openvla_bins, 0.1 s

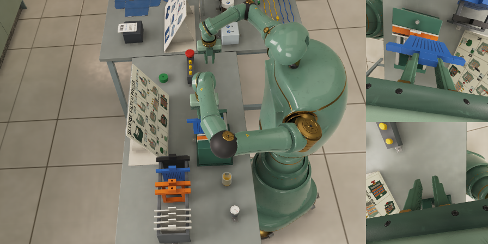R 132 -301 1852, 8 57 82, 100 -6 -6, 20. L 90 -27 1575, 6 58 82, -100 5 4, 31. Base. Camera 1584, -7 -58 -81

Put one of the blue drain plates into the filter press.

128 128 128 128 128 128 47 136 125 133 128 128 128 1 128 128 128
